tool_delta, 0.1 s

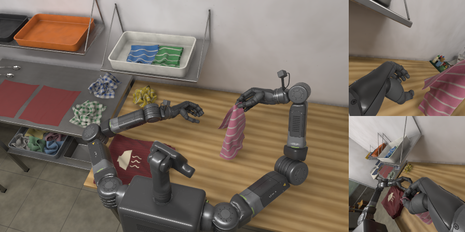R 168 909 765, -87 33 -36, -26 31 91, 0, tips 15 44 122, 21 56 125, 4 55 125, -12 52 122, -28 54 109. L 5 1083 858, 81 48 -34, -39 0 -92, 35, tips 15 -22 124, 21 -72 125, 4 -72 125, -13 -72 122, -28 -74 110. Base. Camera 1293, -8 78 63, 99 10 0

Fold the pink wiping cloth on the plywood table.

R502491496507494497500t502513494i499490496m501497498r500500500l500500500 L494498515499499500501t500500500i500500500m500501500r500501500l500500500 B500500500
